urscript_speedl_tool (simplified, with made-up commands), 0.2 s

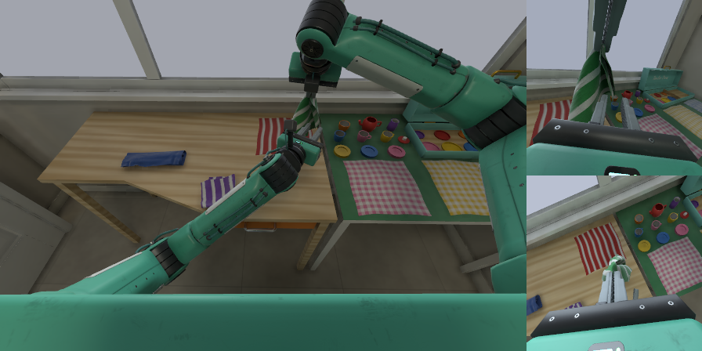R 130 313 527, 14 86 49, 96 -1 -26, 3. L 145 404 482, 53 9 84, 85 0 -53, 25. Base. Head 0 52. Camera 1394, 0 79 61, 100 0 0

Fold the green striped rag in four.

right: speedl(in_tool([0.000, 0.000, 0.000, 0.00, 0.00, 0.00]), a=5)
right: rq_move(244)
left: speedl(in_tool([0.005, 0.000, 0.040, 0.00, 0.00, 0.00]), a=5)
left: rq_move(198)
set_base([0.000, 0.000, 0.00])
set_head([0.00, 0.00])
